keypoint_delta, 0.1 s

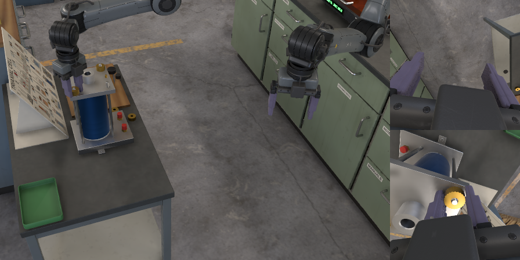R -361 924 1198, -1 100 0, -63 -1 -78, 33. L 285 774 941, 0 100 0, -99 0 11, 94. Base. Camera 1191, 3 67 74, 100 -4 0

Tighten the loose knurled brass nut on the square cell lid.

R499500500510500482494500518 L500500500 B500500500
